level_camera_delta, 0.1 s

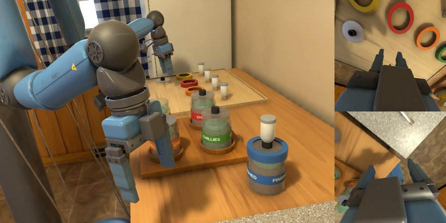R -60 285 393, 12 99 -8, -57 0 -82, 94. L -31 317 1199, 13 99 5, 45 -1 -89, 37. Base. Camera 410, -4 39 92, 99 10 0

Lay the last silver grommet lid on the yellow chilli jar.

R500500500 L488508549500487501503 B500500500
